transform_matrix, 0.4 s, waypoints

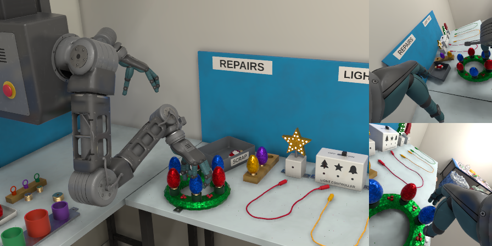R 286 -386 915, 1 -1 -100, -17 -98 1, 65, tips 9 7 123, 25 86 125, 7 87 125, -10 40 60. L 455 -61 1126, 0 -3 -100, -61 79 -2, 96, tips 15 12 123, 21 -106 124, 4 -106 125, -13 -107 122. Camera -809 -1073 1610, 78 51 -36, 53 -85 -6
right matrix: 0.985 -0.174 0.012 0.286 -0.174 -0.985 -0.009 -0.386 0.013 0.006 -1.000 0.915; gripper: 0.065; thumb: 0.009 0.007 0.123; index: 0.025 0.086 0.125; middle: 0.007 0.087 0.125; ring: -0.010 0.040 0.060
left matrix: -0.790 -0.614 -0.004 0.455 -0.613 0.789 -0.030 -0.061 0.022 -0.021 -1.000 1.126; gripper: 0.096; thumb: 0.015 0.012 0.123; index: 0.021 -0.106 0.124; middle: 0.004 -0.106 0.125; ring: -0.013 -0.107 0.122

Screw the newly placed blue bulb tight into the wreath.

right matrix: 0.903 -0.357 0.237 0.302 -0.326 -0.931 -0.163 -0.405 0.279 0.070 -0.958 0.985; gripper: 0.063; thumb: 0.014 0.008 0.125; index: 0.024 0.086 0.125; middle: 0.007 0.086 0.125; ring: -0.010 0.041 0.066
left matrix: -0.789 -0.614 -0.004 0.456 -0.614 0.789 -0.030 -0.061 0.021 -0.021 -1.000 1.126
